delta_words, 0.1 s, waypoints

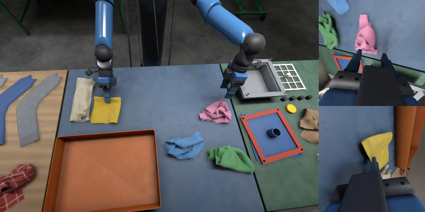R -226 680 314, -1 71 -71, -1 -71 -70, 4. L 349 576 327, 0 95 -31, 1 31 95, 59. Base. Camera 704, 5 92 39, 100 -6 0

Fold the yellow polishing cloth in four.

R up 1 tipaway 0 open 10 L right 0 tipaway 1 B500500500
